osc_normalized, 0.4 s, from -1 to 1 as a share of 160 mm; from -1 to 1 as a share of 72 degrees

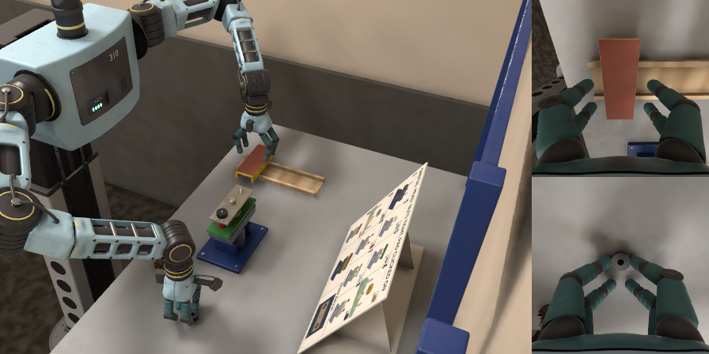R 453 -249 16, 0 0 -100, 24 -97 0, 22, tips 18 -18 132, 19 20 132, -19 15 131, -19 -14 131. L 365 297 73, 0 -1 -100, 100 -2 0, 70, tips 19 43 131, 19 -43 131, -19 -43 131, -19 43 131. Base. Camera 936 -879 1035, -32 71 -63, 90 43 1

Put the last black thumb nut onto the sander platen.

[-0.002, 0.001, 0.097, 0.000, 0.000, 0.000, 0.91, 0.000, 0.063, -0.017, 0.000, -0.076, -0.026, 0.000, -0.086, -0.027, 0.000, 0.086, -0.026, 0.000, 0.000, 0.000, 0.000, 0.000, 0.000, -0.26, 0.000, 0.000, 0.000, 0.000, 0.000, 0.000, 0.000, 0.000, 0.000, 0.000, 0.000, 0.000, 0.000, 0.000, 0.000]
